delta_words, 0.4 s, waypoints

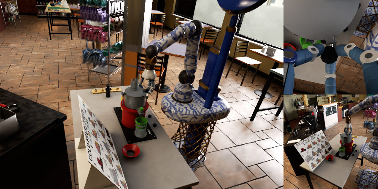R 88 583 1080, 0 100 0, 99 0 17, 20, tips 0 -20 146, 14 8 146, -15 8 146. Base. Camera 878, 4 50 87, 100 -9 0

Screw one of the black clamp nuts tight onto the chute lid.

R right 3 down 13 away 2 tipleft 1 close 15t500521488i478484484m522483484 B500500500
